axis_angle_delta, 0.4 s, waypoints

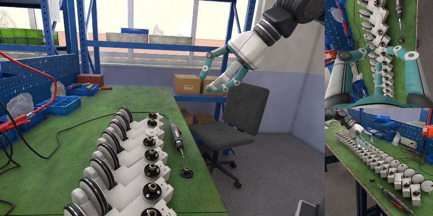R 664 -526 294, 19 -62 -77, 6 79 -62, 44, tips 0 -30 147, 26 15 147, -26 15 147. Camera 1126 -298 379, -72 -62 -31, -66 75 5

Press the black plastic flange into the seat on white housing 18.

position: 0.0 0.0 -10.8; rotation: -0.97 -0.25 -0.05 0.4; gripper: 4.4; index: 0.0 0.0 0.0; middle: 0.0 0.0 0.0
